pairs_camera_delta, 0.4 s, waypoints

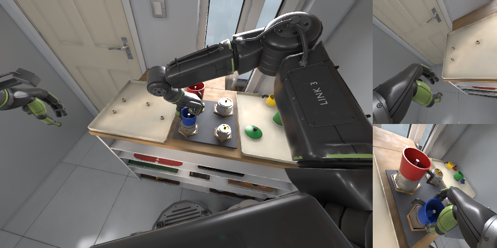R 12 -41 537, 0 63 78, 90 -34 28, 62, tips 15 7 124, 24 84 125, 6 85 125, -10 43 56, -22 42 51. L -412 -20 401, 1 63 78, 36 72 -59, 31, tips 16 -24 124, 23 -69 125, 6 -70 125, -10 -40 66, -21 -39 59. Base. Camera 501, 0 -64 -77

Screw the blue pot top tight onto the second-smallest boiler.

R: position x=+2 y=+1 z=+2 rotation rx=-0.6 ry=+4.6 rz=+4.7 grip=-15 thumb thumb_x=+2 thumb_y=+13 thumb_z=+0 index index_x=+0 index_y=-5 index_z=+0 middle middle_x=+0 middle_y=-4 middle_z=+0 ring ring_x=+0 ring_y=+0 ring_z=+0 little little_x=+0 little_y=+0 little_z=+0 | L: position x=+1 y=-1 z=+0 rotation rx=+0.3 ry=+0.1 rz=+0.4 grip=+1 thumb thumb_x=+0 thumb_y=+0 thumb_z=+0 index index_x=+0 index_y=+0 index_z=+0 middle middle_x=+0 middle_y=+0 middle_z=+0 ring ring_x=+0 ring_y=+0 ring_z=+0 little little_x=+0 little_y=+0 little_z=+0 | base forward=+0 left=+0 turn_left=+0.0
